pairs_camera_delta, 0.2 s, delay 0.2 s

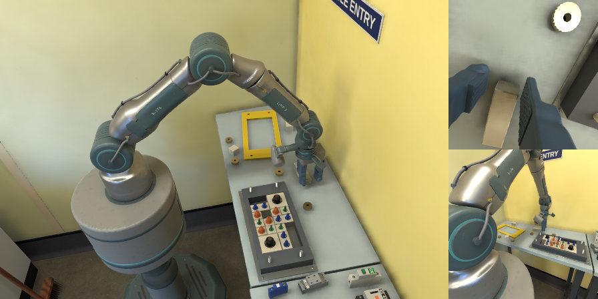R 282 110 1232, 10 74 67, -97 23 -10, 41. Base. Camera 973, -11 -74 -67

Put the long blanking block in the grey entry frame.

position x=+3 y=+6 z=+6 rotation rx=+0.0 ry=+0.1 rz=-0.1 | base forward=+0 left=+0 turn_left=+0.0
